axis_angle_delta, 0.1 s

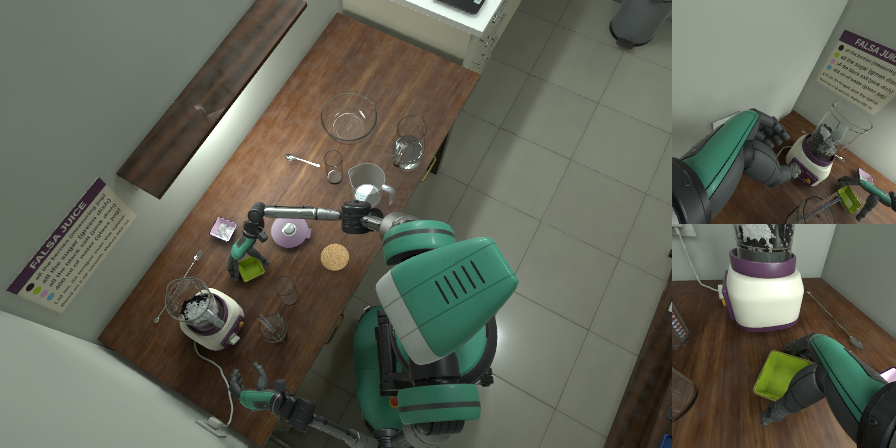R 566 -295 26, -21 47 -86, 92 40 -1, 96, tips 15 -12 123, 21 105 124, 4 105 126, -12 102 121, -28 102 104. L 527 78 304, 29 -79 -54, -94 -34 0, 38, tips 15 -20 124, 21 -73 126, 4 -74 126, -13 -74 122, -28 -76 110. Base. Camera 237 266 1794, 1 -37 -93, -100 6 -4

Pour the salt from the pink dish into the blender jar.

right position: 0.0 0.0 0.0; thumb: 0.0 0.0 0.0; index: 0.0 0.0 0.0; middle: 0.0 0.1 0.0; ring: 0.0 0.5 0.0; little: 0.0 0.3 -0.2
left position: 0.0 0.0 0.0; thumb: 0.0 0.0 0.0; ring: 0.0 0.0 0.0; little: 0.0 0.0 0.0
base: 0.0 0.0 0.0
